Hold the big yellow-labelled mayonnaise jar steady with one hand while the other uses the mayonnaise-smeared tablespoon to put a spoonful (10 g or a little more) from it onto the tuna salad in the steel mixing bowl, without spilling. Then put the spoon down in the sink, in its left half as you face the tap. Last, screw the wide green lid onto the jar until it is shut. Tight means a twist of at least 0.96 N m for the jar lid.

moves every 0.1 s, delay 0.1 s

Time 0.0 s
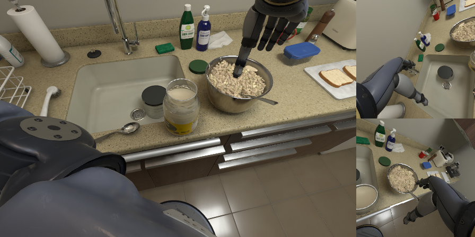C554 R537548324500600500555500583096t515488623i521606624m504606625r487607622l472604602e592502259 L436527370500600500445500416096t515512623i521394624m504394625r487393622l472396602e384522295

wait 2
Li501500500r500511501l500502501
Li502500500m501500500r500542494l502524507
Lm502500500r502564467l506554496
Li502500500r503552448l507562468
Lr502524454l504539454
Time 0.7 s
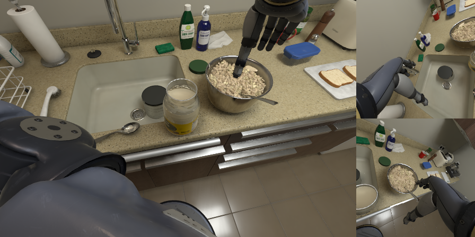C554 R537548324500600500555500583096t515488623i521606624m504606625r487607622l472604602e592502259 L436527370500600500445500416096t515512623i523395624m505394625r488435615l474421609e384522295

Lr501504475l502513462
Ll500499483
Lr500500498
Rt500499499i500502499 Lr500500498
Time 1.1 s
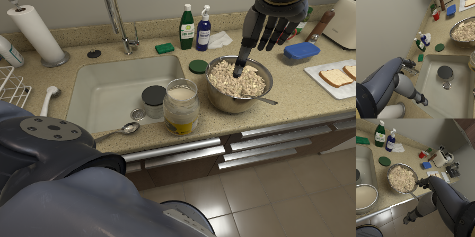C554 R537548324500600500555500583096t515488623i521606624m504606625r487607622l472604602e592502259 L436527370500600500445500416096t515512623i524395624m506394625r490460568l478461562e384522295

Rt500492497i500509496m500505498r500503499 Ll501500499
Rt498485492i500517490m500512493r500509495l499505497
Rt499480487i500522484m500520486r500516490l499511492
Rt500483487i500518486m500515488r500517488l498518484
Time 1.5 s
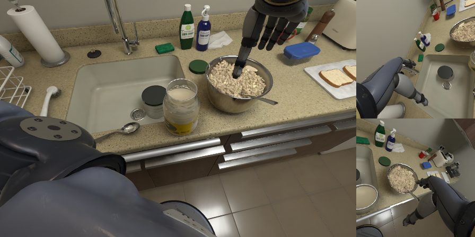C554 R537548324500600500555500583096t515481620i521611622m504611623r487610620l472605602e592502259 L436527370500600500445500416096t515512623i524395624m506394625r490460566l479461560e384522295

Rt500490491i500511490m500510491l499514487
Rt501495495i500505495m500507495r500507493
Rr500506495l499504495
Rm500503498l499503496
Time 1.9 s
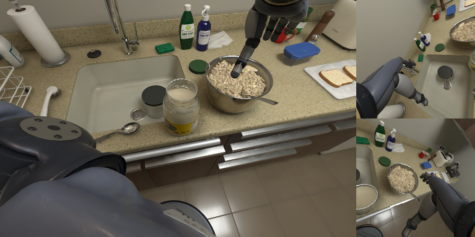C554 R537548324500600500555500583096t514464608i521630608m504627610r487627608l470622587e592502259 L436527370500600500445500416096t515512623i524395624m506394625r490460566l479461560e384522295

Rt500500499e496491494
Re490477485
Re484468479
Re480467477
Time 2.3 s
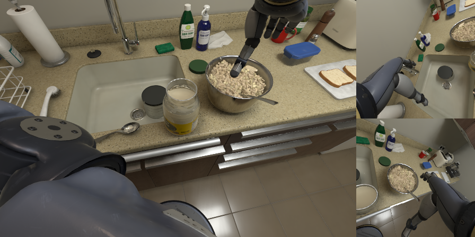C554 R537548324500600500555500583096t515464606i521630607m504630608r487631605l470623585e590497256 L436527370500600500445500416096t515512623i524395624m506394625r490460566l479461560e384522295

Re477469477
R500500499e474472477
Re471474478
Re469477479
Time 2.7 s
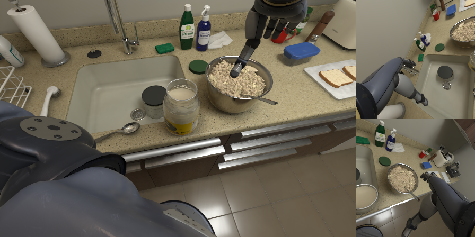C554 R537548324500600500555500583096t515464606i521630607m504630608r487631605l470624585e580484247 L436527370500600500445500416096t515512623i524395624m506394625r490460566l479461560e384522296

R500499500500500500500e467479480
Re465483481
R501500500t500502502i500498501m500499501r500497502l500499501e470487485 L501502500501500501500t500495501i500508501m500505500
R503504500499499503500t500503502i500497502e492496494 L505512503503499503500t500488501i500515501m500512500
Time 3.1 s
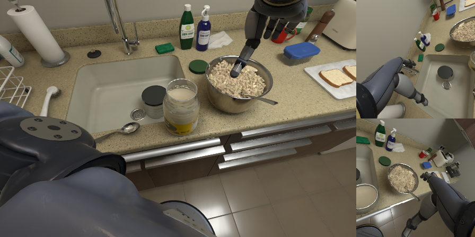C554 R537548324500600500555501583096t515464606i521630607m504630608r487631605l470624585e566475238 L436527370500600500445500416096t515512623i524395624m506394625r490460566l479461560e384522296

R504509500498498506500t500503502i500497502m500497502e516504503 L510523507506497506500i500514501m500512500
R507514501498496509500t500502502m500499501e533511509 L515536511510496510500t500487500i500511500m500512500
R509516501498496511500t500505504i500497502m500498501e542516510 L516546512514496512500t500487500i500511500m500512500
R508515501498496513500t500500501i500500501m500499501e544520510 L514550510516499512500t500486500i500511500m500512500
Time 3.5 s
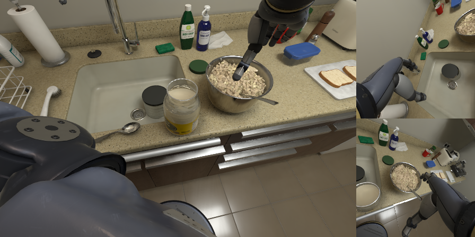C554 R538551324492600497552506585096t515467608i521627609m504628610r487628607l470621589e570476238 L439537373491599509448503414076t515500624i524410626m506407625r490460566l479461560e383524295

R504512500498496513500t500501501i500498501m500498501e543523509 L511550508517501510500t500487500i500511500m500512500
R502510499499496513500t500498499i500501500m500500501e540524507 L510546504517505507500t500488500i500512500m500512500
R502509500499497512500e533522503 L511541501516509504500t500490500i500507500m500512500
R502508500500497513500e527518501 L514534497515512502500t500492500i500506500m500505500
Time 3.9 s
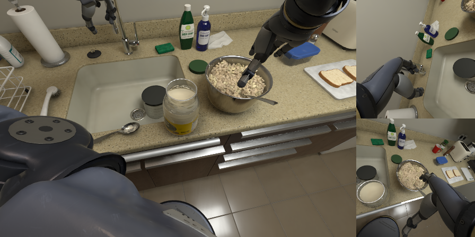C554 R539557324474596494545518588096t515468610i521625610m504627611r487628607l470621589e588486242 L443558377477592532446516417045t515484624i524424626m506422625r490460566l479461560e381525290

R501506500500497513500t500499499e524517499 L516528494513514501500t500498500i500503500m501505500
R500505500501498513500 L518523491511516500500t500497500
R499505500502498513500 L519519489509518498500i500503499l500500499
R498504501502497513500 L520516486507519498500t500493499i499505499m500504499r500499498l500500498
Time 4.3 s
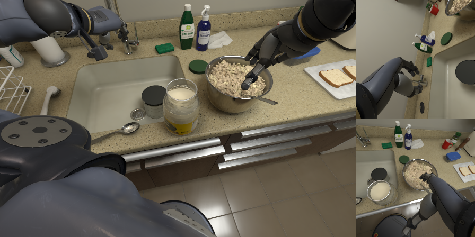C554 R539559324456590492537526589096t515467609i521627610m504628611r487628607l470621589e599493242 L451570376484583554430529435032t515477624i524430626m507430625r490460566l479461560e379527285

R498503501503497512500 L520514484505519498500t500498500i500501500m500502500r500499500l500500499
R498502502503498512500 L520513483503519498500t500501500i500499500m499500500l500500501
R497502502504498513500 L518512482501519498500m500499500r500500501l500500501
R496502502504498513500l500502498 L513512481500519500500t500502500m500499500
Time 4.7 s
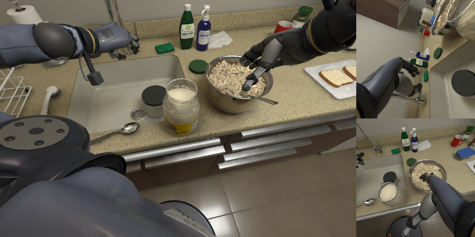C554 R537561325441580494528528592096t515467609i521627610m504628611r487628607l470621588e607501241 L460576370503578562416536459026t515474624i524433625m507432625r490459566l479461559e378528281

R496501502505498512500 L506512482499519502500
R496500502506498512500 L499511483497519504500
R497500502506499512500 L493511483495518506500
R497501503506499512500 L492512483495518507500
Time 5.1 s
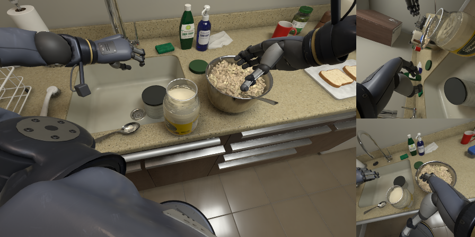C554 R535561326427569497520526594096t515467609i521627610m504628611r487628607l470623587e614510240 L463582362518580558407533484029t515475624i524432625m506431625r490459566l479461560e385511282

R496501503507500511500e509514498 L491512483495518507500
R495501503507500511500e507511498 L489513483495518507500
R494501503507501511500e506510499 L489512483495518508500
R494502503508502510500 L490512484495517508500
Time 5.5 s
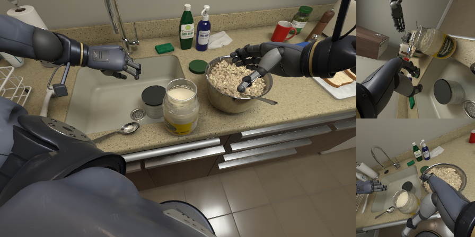C554 R533560327417555503516519597096t515467609i521627610m504628611r487628607l470623586e618516239 L459587354523586546403522507029t515475624i524432625m506431625r490459566l479461560e398495287

R495502503509502510500 L490512484495517508500
R495503502508502510500 L490512483495517507500e511497513
R494505501508504509500e476465508 L490512484495518507500e504502510
R494506501508505509500e468460512 L490512484495518507500e505501512
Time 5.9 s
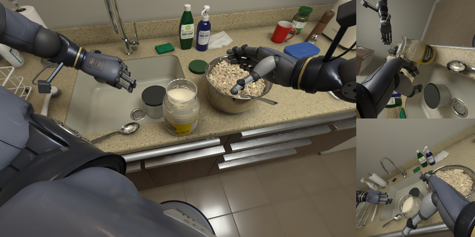C554 R530561329410541511517510598096t515467609i521627610m504628611r487628607l470623586e617516240 L455593346523591534406512531029t515475624i524432625m506431625r490459566l479461560e404491293

R496506502509507508500e473474515 L489512484496517508500e505501512
R496509500508508507500e484492516 L490512484496517508500e504502511
R497512499507509507500e492505517 L492512483495517508500e505503513
R496514497506510506500e495512518 L492512483495518508500e503505512
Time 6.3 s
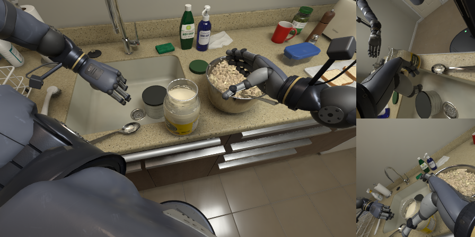C554 R529564330407529524525500597096t515467609i521627610m504628611r487628607l470623586e607505246 L451598339520595523416505554029t515475624i524432625m506431625r490459566l479461560e407492298

R494516496505511505500e492511521 L492512483495518508500e503505513
R491518494504512504500e487510524 L491512483495517507500e508502515
R490519492502513503500e485511525 L490512483495517507500e511501516
R491520490500513502500e486514525 L491512483496518508500e506505513
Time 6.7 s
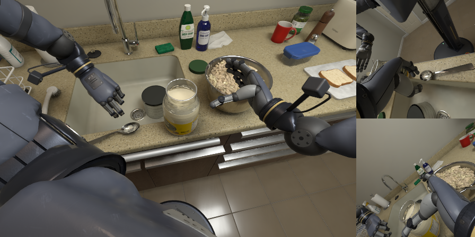C554 R526570329411519541541495591096t515467609i521627610m504628611r487628607l470623586e603509255 L447603331513598511433501574029t515475624i524432625m506431625r490459566l479461560e408493304

R491520488499513502500e490521523 L492513483496517508500e504507514
R490520487498513501500e493527523 L492518483495517508500
R490520487497512500500e491526522 L492522485496515507500
R492516490497509500500e492522517 L496523492498509504500
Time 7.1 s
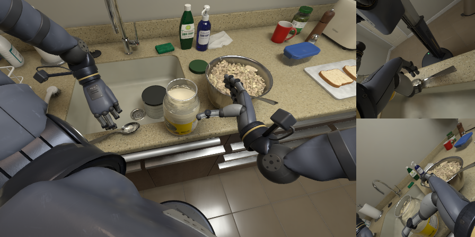C554 R522579325420518557558497581096t515467609i521627610m504628611r487628607l470623586e598517265 L442610324504600502454500589029t515475624i524432625m506431625r490459566l479461560e412496311

R493511492497506500500e495518511 L499520497
R496505495 L500512499
R499501498500501500500
hold
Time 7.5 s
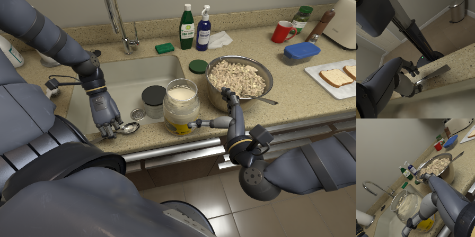C554 R520584321426521564566500575096t515467609i521627610m504628611r487628607l470623586e596525270 L441618321500600500461500592029t515475624i524432625m506431625r490459566l479461560e413500317

hold
L500504500t500497500i500503500m500503500
R500500500 L500508500t500496500i500501500m500502500r500500499l500500499
L500509500t500497500i500502500m500502500r500501500l501500500
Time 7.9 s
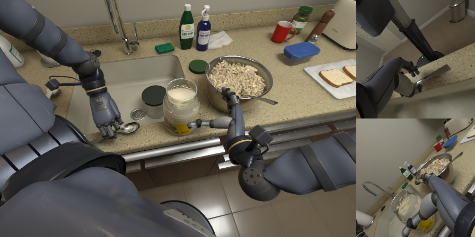C554 R520584321427521565566500575096t515467609i521627610m504628611r487628607l470623586e596525270 L441619321500600500461500592028t515475624i524432625m506432625r490459566l479461560e413501318

L500508500t500498500m500501500
L500507500t500497500i500502500m500502500r500500498l500500498
L500505500t500499500i500499500m500501500r500499500l500501500
Lt500501500i500500501l500500501
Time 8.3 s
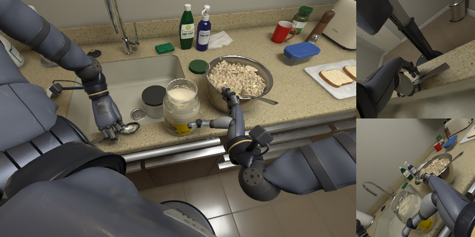C554 R520584321427521565566500575096t515467609i521627610m504628611r487628607l470623586e596525270 L441622321500600500461500592022t515471624i524434625m506434625r490460566l479461559e412504320

L500501500m500499500r500500501
Lt500497500i500503500m500504500
Li500507499m500505500
Lt500496500
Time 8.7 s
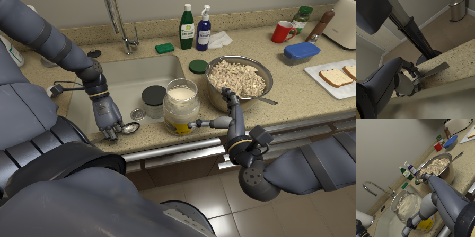C554 R520584321427521565566500575096t515467609i521627610m504628611r487628607l470623586e596525270 L441623321500600500461500592022t515472624i524434626m506435625r490460566l479461560e412505321

Lt500496500i500505500m500505500
Li500504500m500505500
Lt500496500i500504500m500505500
Lt500496500i500505500m500505500
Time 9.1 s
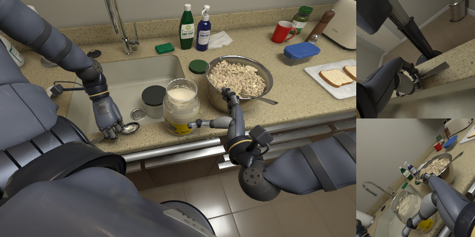C554 R520584321427521565566500575096t515467609i521627610m504628611r487628607l470623586e596525270 L441623321500600500461500592010t515466624i524441625m506442625r490460566l479461560e412505321

Lt500496500i500504500m500503500
Lt500501500m500500499
Lt500495498i499501499m500502498r500500499l500500499
Lr500500497l500500497
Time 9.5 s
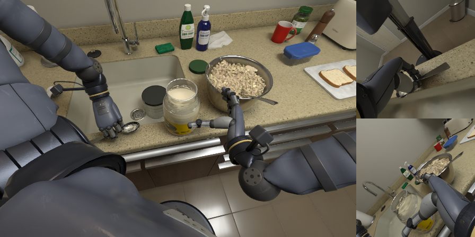C554 R520584321427521565566500575096t515467609i521627610m504628611r487628607l470623586e596525270 L441623321500600500461500592006t515466625i524445626m507444626r490460566l479461560e412504321

Lt500493498m500503499
Lt500495499i500502500r500500497
Lr500499498l500499498
Li500503499r500499498
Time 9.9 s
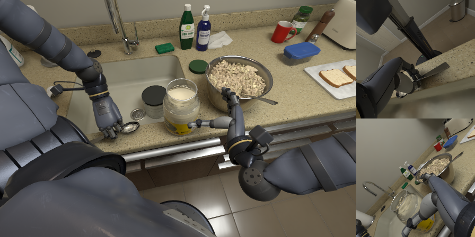C554 R520584321427521565566500575096t515467609i521627610m504628611r487628607l470623586e596525270 L441623321500600500461500592005t515465624i523444625m507444625r490460563l479461557e412505321

hold
hold
L500498500
L500497499
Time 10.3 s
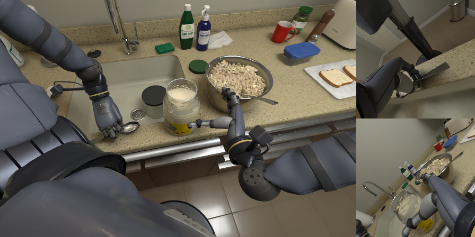C554 R520584321427521565566500575096t515467609i521627610m504628611r487628607l470623586e596525270 L441623321500600500461500592005t515465624i524445625m507445625r490459561l478460556e412505321

L500496499500502500500
L500495500499505500500
L501496501499510499500
L501498501500514499500
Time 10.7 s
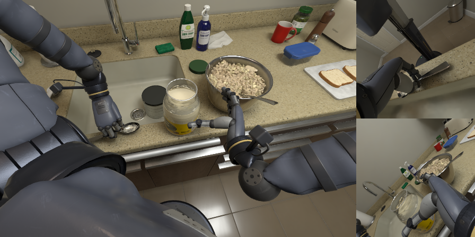C554 R520584321427521565566500575096t515467609i521627610m504628611r487628607l470623586e596525270 L441621321500600500464500593005t515465624i524445625m507445625r490459561l478460556e413503320

L500499501500516499500
L500499501499517498500
L500499501499518498500
L500499501499517499500
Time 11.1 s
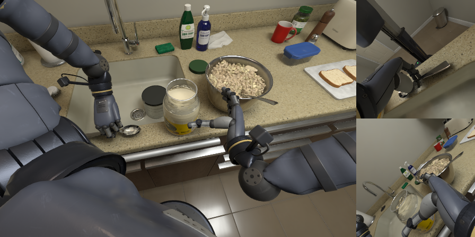C554 R520584321427521565566500575096t515467609i521627610m504628611r487628607l470623586e596525270 L441621322502600499486502599005t515465624i524445625m507445625r490459561l478460556e415504322

L501499501500517499500
L501499501500517499500
L500499501499517499500
L500499501499517498500
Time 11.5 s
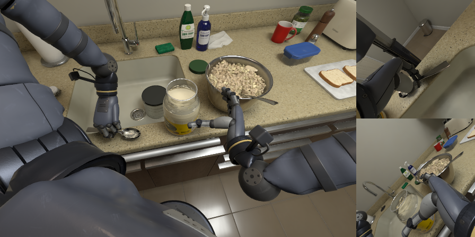C554 R520584321427521565566500575096t515467609i521627610m504628611r487628607l470623586e596525270 L442621322503600497512502599005t515465624i524445625m507445625r490459561l478460556e419504325

L501499501499517498500t502495499i500501500m499503499l501500499
L501500501500517499500e505502504
L501500502500517499500e499505503
L500500501499517499500
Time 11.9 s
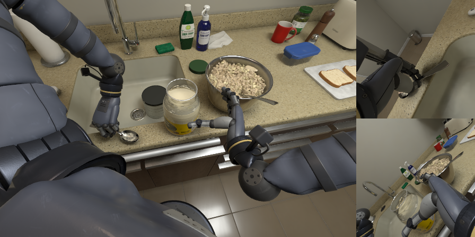C554 R520584321427521565566500575096t515467609i521627610m504628611r487628607l470623586e596525270 L442620323505600495537503593005t516465625i524444626m506445625r490459561l479460555e421504327

L500501501499517498500
L501501501500517498500
L501501502500517499500t499495499i499503499
L501500501500517499500e502503503
